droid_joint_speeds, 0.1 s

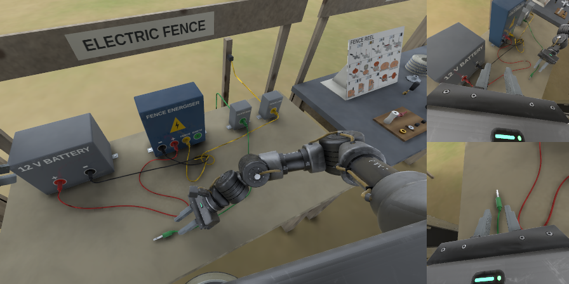R joints 53 30 -96 110 -27 -6 -133, 341 31 44, -13 80 -58, 99 16 0, 30. L joints 49 92 -54 124 -33 15 -103, 458 373 300, 50 -64 -58, -79 -61 -1, 30. Torso joints 840. Base. Camera 125 -19 682, 62 -16 -77, -25 -97 0

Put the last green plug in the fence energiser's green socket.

[-0.14, -0.25, -0.03, -0.29, 0.09, -0.02, -0.13, 0.72, 0.01, 0.00, 0.01, 0.02, -0.01, -0.02, 0.02, 0.72, 0.001, 0.000, 0.000, 0.00]
